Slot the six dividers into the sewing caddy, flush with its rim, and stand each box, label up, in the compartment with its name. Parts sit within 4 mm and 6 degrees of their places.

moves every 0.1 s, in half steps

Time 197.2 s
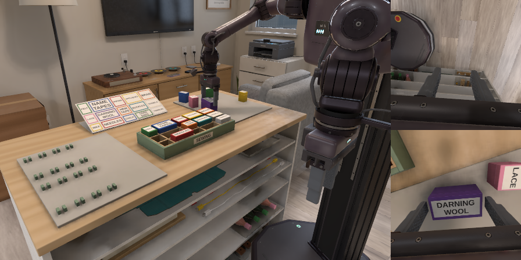C525 R516605566500600500452500587099e579498576 L556578352500600500428500431051e619488321

hold
R503500500
hold
hold
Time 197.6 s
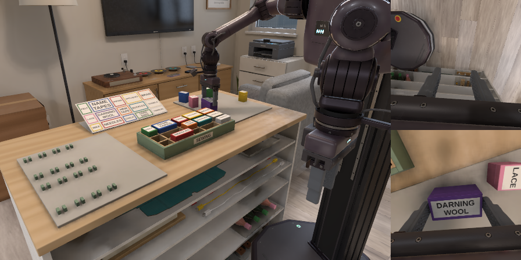C525 R516605566500600500452500587085e579498576 L556578352500600500428500431051e619488321

R502498499
hold
R502498499500500500497
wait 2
R502488499
R502474499
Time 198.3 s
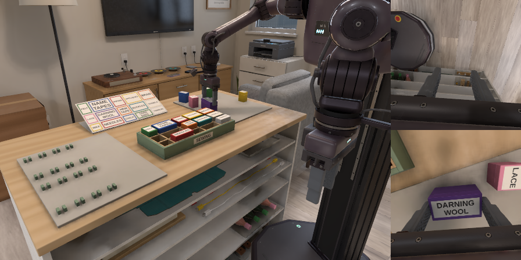C525 R516604566500600500452500587083e579498576 L556578352500600500428500431051e619488321

R499450493500504500500
R496428480500508500500e514508501
R484422458500518500500e498498501
R473428436500528500500e467484499
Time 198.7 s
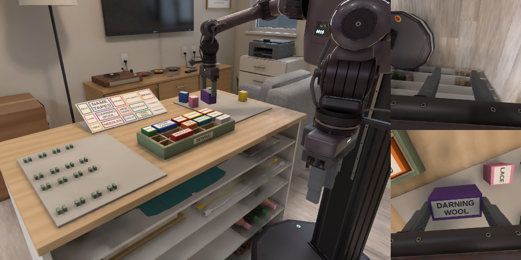C525 R514591561499600500458500591083e582498576 L556578352500600500428500431051e619488321

R465452411499536498500e441484493
R459478395500544500500
R453492389500548500500
R455498388500550500500
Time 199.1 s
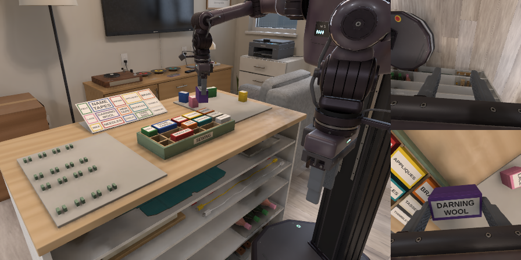C525 R504584540500600500489500599083e567496573 L556578352500600500428500431051e619488321

R455498388500550500500
R455498388500550500500
R455498388498552501500
R455498388498552501500e407494433 Le496500501
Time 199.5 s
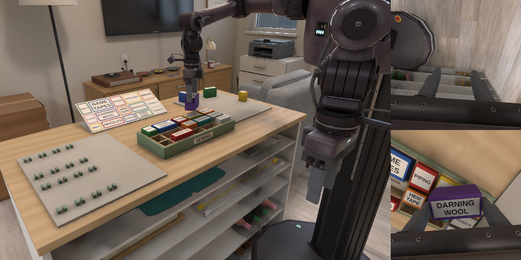C525 R494585515500600500527500596083e545496563 L556578352500600500428500431051e619488321

R453496389500550500500
R453496389500548500500e415492415
R460500394498546501500e426482410 Le496498501
R461500404500542503500e438472411
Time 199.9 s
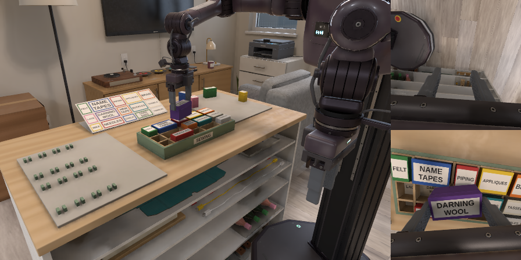C525 R484585490500600500560500580083e527493545 L556578352500600500428500431051e619488321

R469508429500534500500e455486425 Le494504500
R482520452500524500500
R492522475498512501500
R496514493498504501500
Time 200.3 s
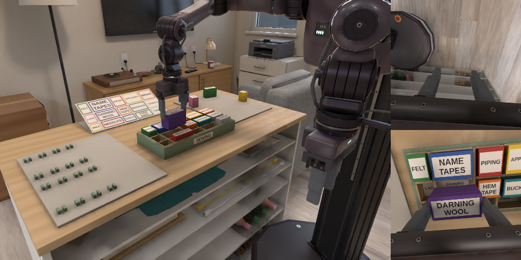C525 R479588478500600500574500568083e521492533 L556578352500600500428500431051e619489320

hold
hold
hold
hold
hold
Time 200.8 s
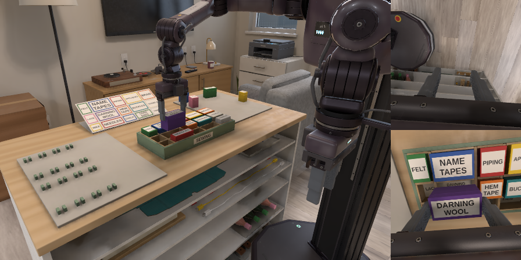C525 R479589478500600500574500567083e520493533 L556578352500600500428500431051e619489320

hold
R503500503
hold
hold
R501498502
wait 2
R501504502
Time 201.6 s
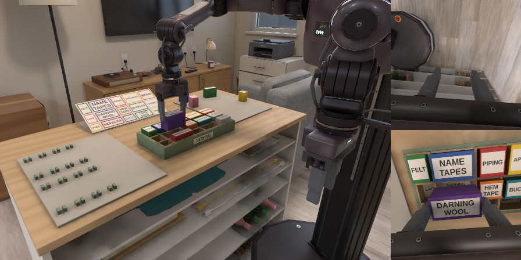C525 R479589478500600500574500567083e520493533 L556578352500600500428500431051e619489320

R503512503
R503522503
R501526502
R503526500
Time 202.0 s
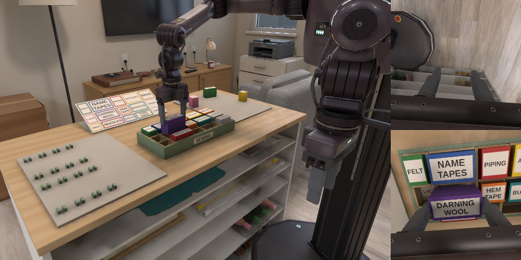C525 R478594478500600500574500567083e520495532 L556578352500600500428500431051e619489320

R503522500
R500518500
R500518500
R501514502
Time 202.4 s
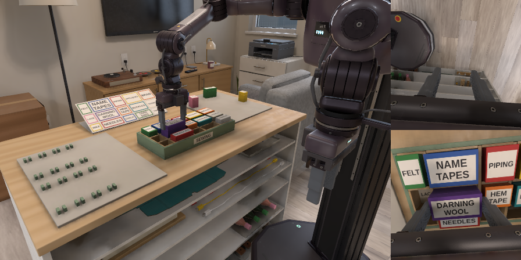C525 R478599478500600500574500567083e520497531 L556578352500600500428500431051e619489320

R501508502
hold
R503500500
hold
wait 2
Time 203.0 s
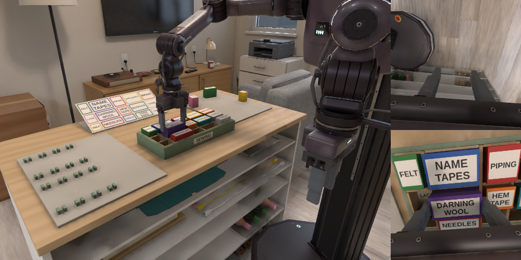C525 R478600478500600500574500567083e520498531 L556578352500600500428500431051e619489320

R501500502498502501500
hold
R503502503
R504504502
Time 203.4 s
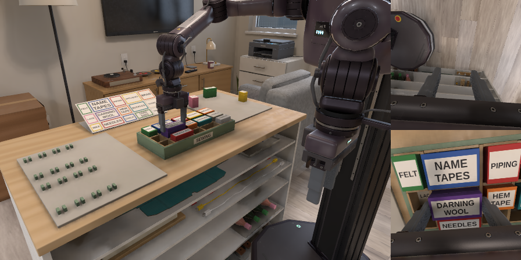C525 R478601478500600499574501567083e520498531 L556578352500600500428500431051e619489320

R501508502
R501508502
R501508502
R503508500
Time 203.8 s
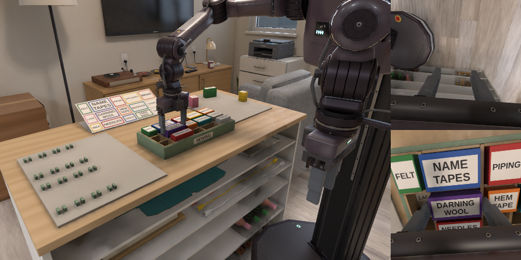C525 R478603478500600500574501567083e520499531 L556578352500600500428500431051e619489320

R503508500
R501506502
R501504502
hold
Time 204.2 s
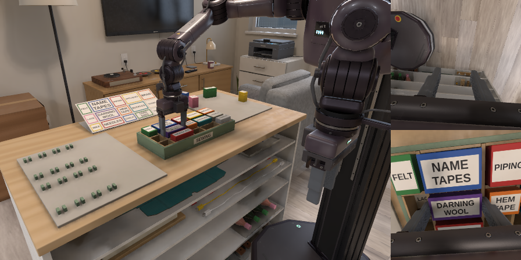C525 R478605478500600500574501567083e520500530 L556578352500600500428500431051e619489320

hold
R503498500500500500503
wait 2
R501490502
R501482502
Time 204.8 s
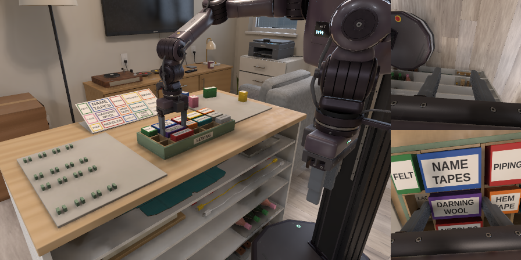C525 R478603478500600500574501567086e520500530 L556578352500600500428500431051e619489320

R503478503
R505472509
R508454525
R514442543500502500500e520468541
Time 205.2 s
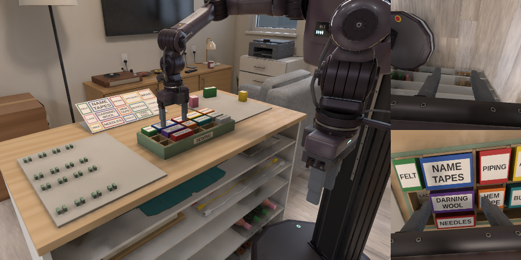C525 R479595482499600500575501567086e521497534 L556578352500600500428501431051e619489320

R524452572500504500500
R531474596500504500500
R534490611500506500500
R534498617500506500500
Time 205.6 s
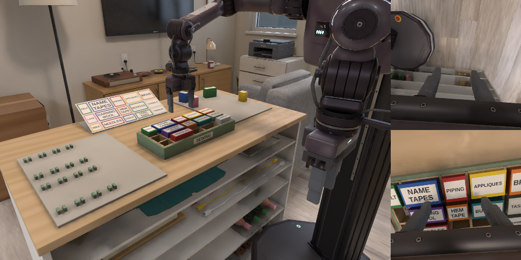C525 R486590503499600500577501564086e532493551 L556578352500600500428500431051e619489320

R535500618500506500500
R538500619502506499500
R538498619502506499500
R536498617500506500500
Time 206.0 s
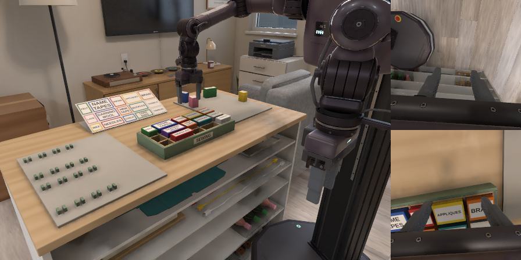C525 R493590530499600500580501560086e549495566 L556578352500600500428500431051e619489320

R536498617500506500500
R538500619
R536500617502504499500
R536498617500506500500e561512515
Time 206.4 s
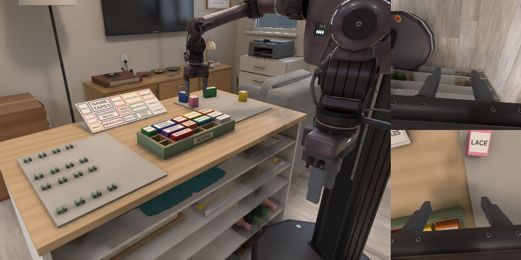C525 R501590556500600500582500557086e566496573 L556578352500600500428500431051e619489321

R536498617501508502500e553512515
R536498617e540508510
R538498616502506499500e534502505
R535498616500506500500e520494504
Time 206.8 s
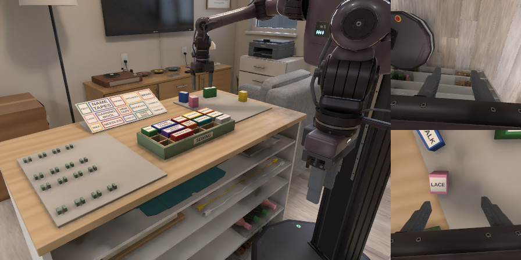C525 R508590582500600499585500553086e577498576 L556578352500600500428500431051e619489321

R536498617500506500500
R536498617503506500500
R535498613503506500500
R533502607500506500500
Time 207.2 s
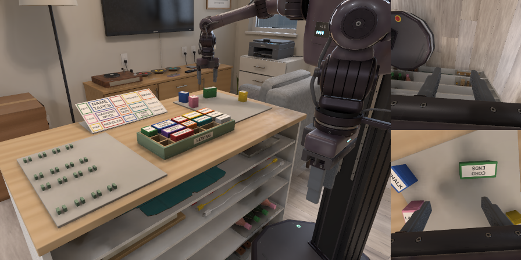C525 R516591608500600500587500549086e578496576 L556578352500600500428500431051e619489321

R528514590500504500500
R521524567503504500500
R514524541
R509516519
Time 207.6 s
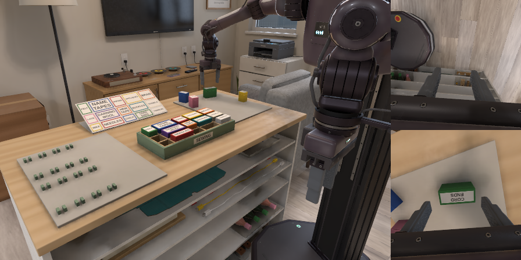C525 R519596621500600500588500547086e570497574 L556578352500600500428500431051e619489321

R505508506
hold
hold
hold
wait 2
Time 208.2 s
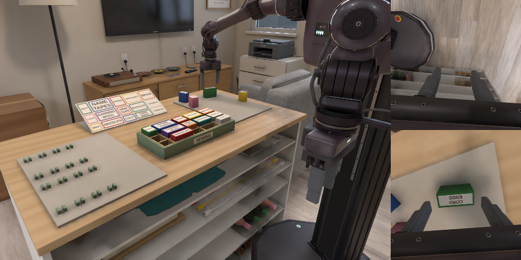C525 R519596622500600500588500547086e569497574 L556578352500600500428500431051e619489321

R502496496
hold
hold
R503498497
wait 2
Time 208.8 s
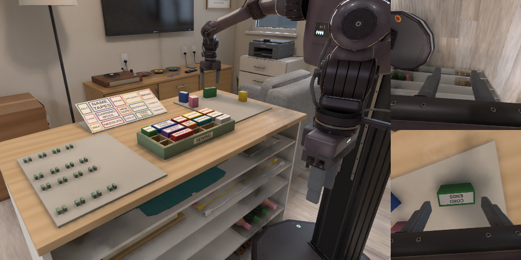C525 R519596621500600500588500547086e570497574 L556578352500600500428500431051e619489321

R503508500
R503518500
R504528499
R504534499
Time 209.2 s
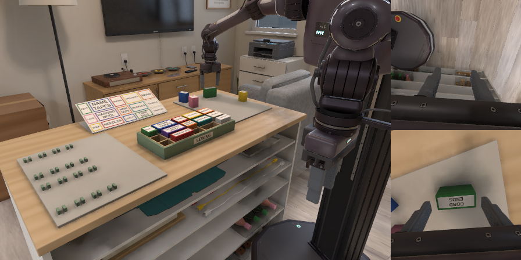C525 R519600621500600500588500547086e568497574 L556578352500600500428500431051e619489321

R502526499
R502516499
hold
hold
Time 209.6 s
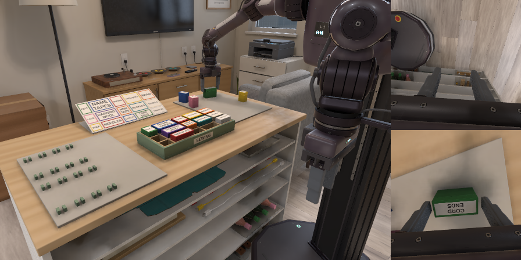C525 R520605621500600500588500547086e566498573 L556578352500600500428500431051e619489321

hold
R502498499500500500483
hold
hold
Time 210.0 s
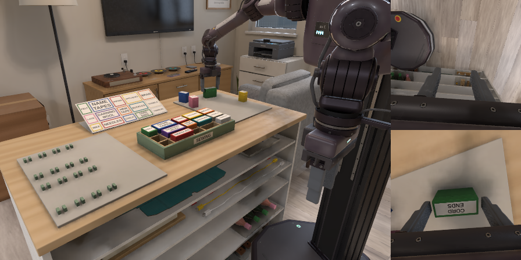C525 R519605621500600500588500547086e565498573 L556578352500600500428500431051e619489321

hold
hold
R503498497
hold
hold
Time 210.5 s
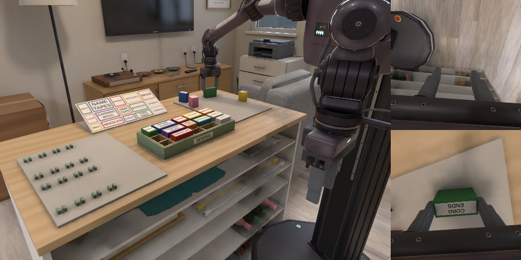C525 R520605621500600500588500547072e565498573 L556578352500600500428500431051e619489321

R502488499
R502472496498498501500
R503446482500488500500
R502422463500474500500
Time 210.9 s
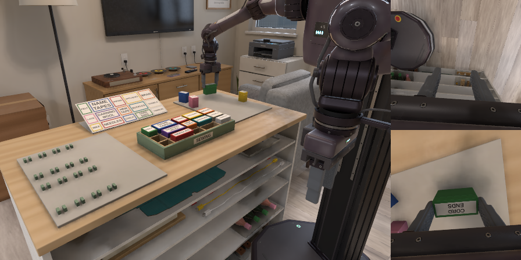C525 R519597618500600500585500553072e570497574 L556578352500600500428500431051e619489321

R500412436500454500500e567476513
R498416413500434500500e563462508
R497438396500420500500e541452501
R495466385500412500500e528456499
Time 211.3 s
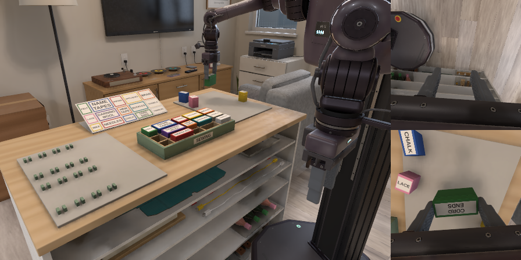C525 R519582599500600501547499588072e584489576 L556578352500600500428500431051e619489321

R495488379499410498500e517470498
R495498379499410498500e507486499
R498500379499408498500
R496498381497410500500
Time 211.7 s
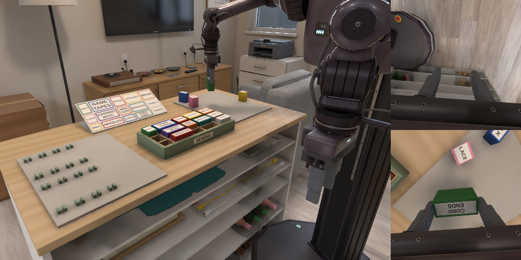C525 R517581573500600501479499598072e586485576 L556578352500600500428500431051e619489321

R496498381498410501500
R496498381500410500500
R496500381499410498500
R495500382499410498500
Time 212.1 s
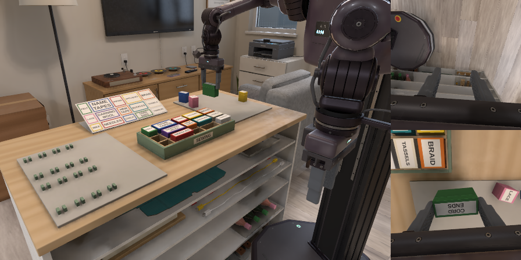C525 R516581547500600500421500562072e580485576 L556578352500600500428500431051e619488321

R495498382500410500500
R496498384500410500500
R496498384500410500500
R495498382497412500500
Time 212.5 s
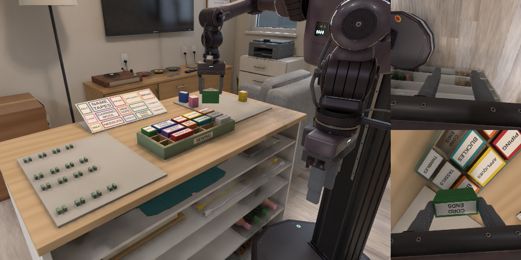C525 R515581521500600500400500496072e565492573 L556578352500600500428500431051e619489321

R496500386497414500500
R497502394500418500500e411534456
R497516409500430500500e417520451
R496530429500446500500e431514452
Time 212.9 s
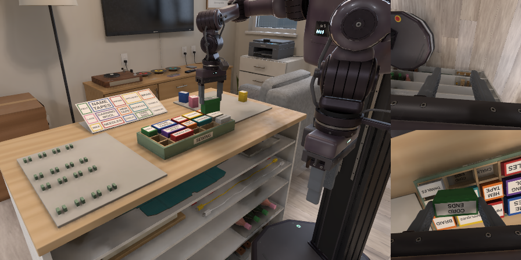C525 R514584499500600500418500442072e547499564 L556578352500600500428500431051e619488321

R500534455500466500500e454508466
R503526479498482501500
R502514493498494501500
hold
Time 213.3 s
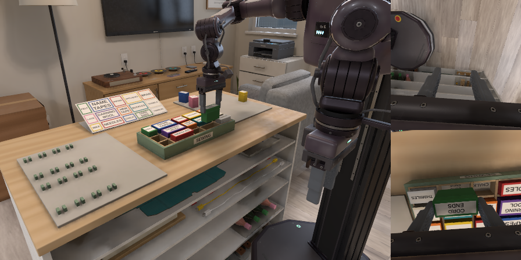C525 R513589494500600500426500432072e541501559 L556578352500600500428500431051e619489320

R501500502
hold
hold
hold
hold
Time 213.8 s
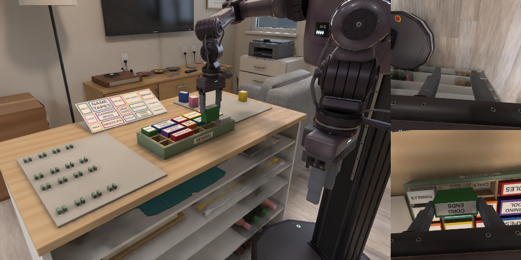C525 R513589494500600500426500433072e541501559 L556578352500600500428500431051e619489321

R503498503
hold
hold
hold
R503508500
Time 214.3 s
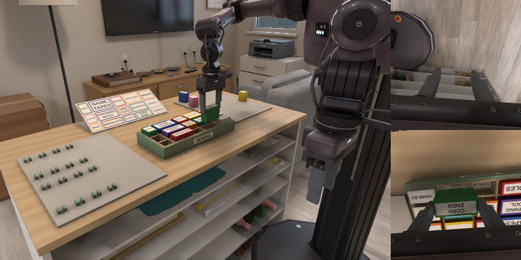C525 R513589494500600500426500433072e541501559 L556578352500600500428500431051e619489321

R501516502500498500500
R501524502
R501528502
R503526500
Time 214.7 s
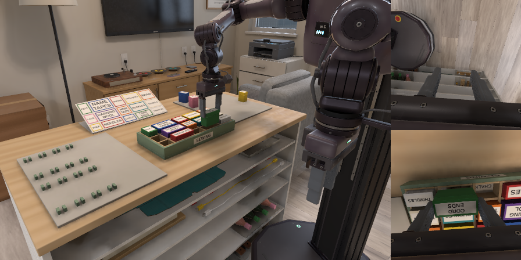C525 R513594494500600500427500432072e541502559 L556578352500600500428500431051e619489321

R503522500
R500520500
R500520500
R502516499
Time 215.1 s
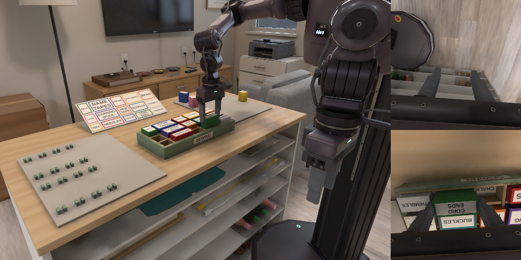C525 R513599494500600500427500432072e540504558 L556578352500600500428500431051e619489321

R503508500
R500502500
hold
hold
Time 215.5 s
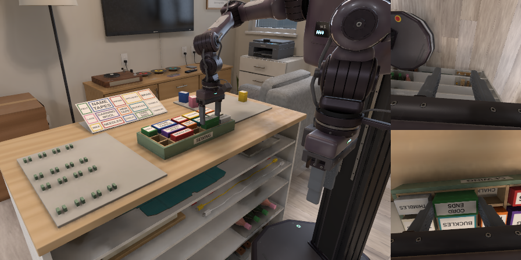C525 R513600494500600500427500432072e540505558 L556578352500600500428500431051e619489321

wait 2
R503500500
R503502500
R503504500
R501506502
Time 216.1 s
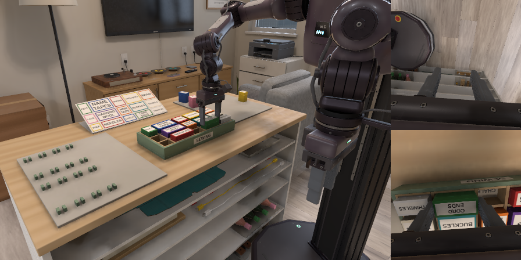C525 R513601494500600500427500432072e540505557 L556578352500600500428500431051e619489321

R501508502
R503508500
R503508500
R503508500
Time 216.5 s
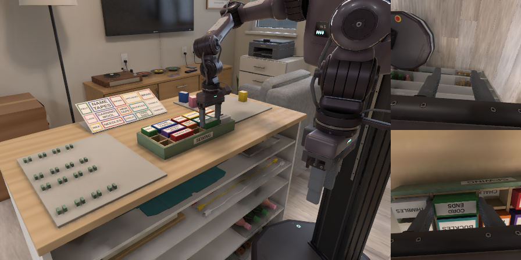C525 R513603494500600500427500432072e539505557 L556578352500600500428500431051e619489321

R503506500
R501504502
R501502502
hold
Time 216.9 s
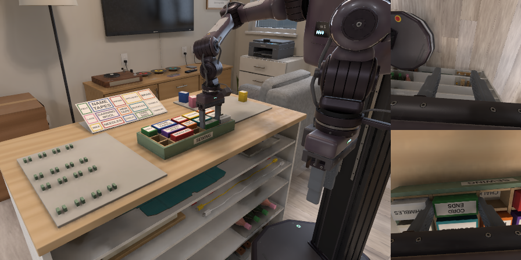C525 R513604494500600500427500432072e539506557 L556578352500600500428500431051e619489321

hold
R501498502500500500503
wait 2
R503490500
R503484500
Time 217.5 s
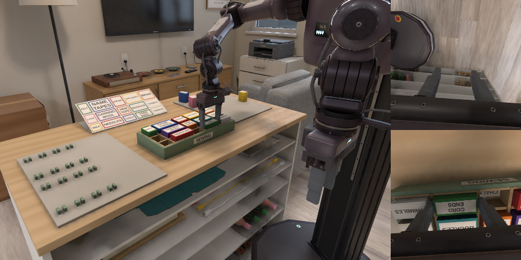C525 R513603494500600500427500432075e539506557 L556578352500600500428500431051e619489321

R501478502500502500500
R500472506500506500500
R496456520500516500500
R492444539500530500470
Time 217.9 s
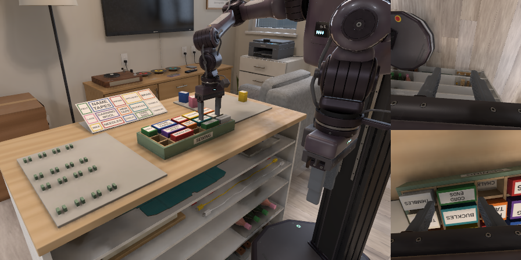C525 R512595497500600500421500439075e541503559 L556578352500600500428500431051e619489321

R485454564500550500500
R479474585500566500500
R472488599500578500500
R471496606500584500500
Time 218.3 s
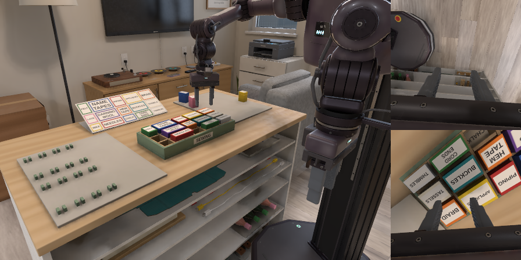C525 R507590516500600500401500487044e552498567 L556578352500600500428500431051e619489321

R472500607500586500500
R472500607501586502500
R472498607501584502500
R472498607500584500500
